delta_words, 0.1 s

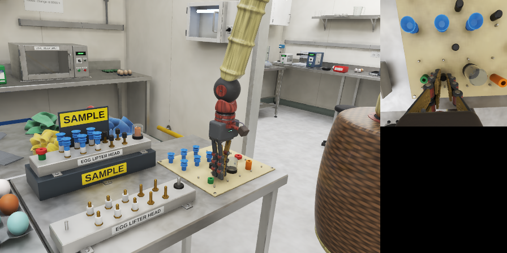R 123 438 886, 1 100 -1, 75 0 66, 13. Base. Camera 1319, 1 31 95, 100 -5 0

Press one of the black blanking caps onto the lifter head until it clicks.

R left 7 up 21 near 5 close 13 B500500500
